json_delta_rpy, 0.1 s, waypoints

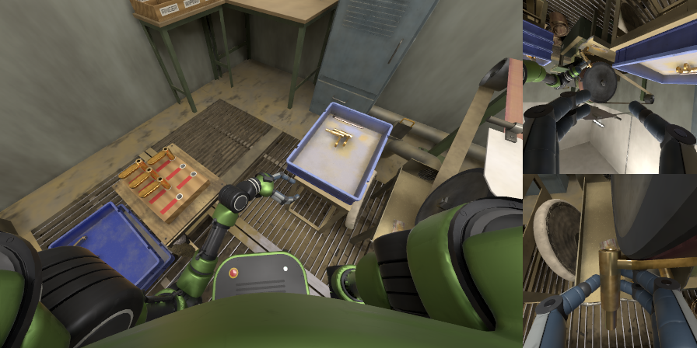R 203 -652 496, 49 -46 -74, -65 -76 3, 20, tips 0 -19 144, 12 19 147, -12 17 146. L 391 -146 693, -5 -93 -35, 100 -5 -3, 52, tips 0 35 146, 12 -34 146, -12 -34 147. Base. Head -4 58. Camera 100 -7 1284, 53 -4 -85, -7 -100 0

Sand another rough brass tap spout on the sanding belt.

{"right": {"position": {"x": 0.0, "y": -0.1, "z": 2.5}, "rotation": {"roll": -0.6, "pitch": 0.2, "yaw": 0.2}, "grip": 0.05, "thumb": {"thumb_x": 0.0, "thumb_y": 27.0, "thumb_z": -13.0}, "index": {"index_x": 0.0, "index_y": -25.6, "index_z": -11.3}, "middle": {"middle_x": 0.0, "middle_y": -24.8, "middle_z": -11.9}}, "left": {"position": {"x": 0.0, "y": 0.7, "z": -0.2}, "rotation": {"roll": 0.0, "pitch": 0.0, "yaw": 0.4}, "thumb": {"thumb_x": 0.0, "thumb_y": 0.2, "thumb_z": 0.0}, "index": {"index_x": 0.0, "index_y": -0.2, "index_z": 0.0}, "middle": {"middle_x": 0.0, "middle_y": -0.2, "middle_z": 0.0}}, "base": {"forward": -0.4, "left": 0.5, "turn_left": -0.1}, "head": {"pan": -0.9, "tilt": -0.3}}
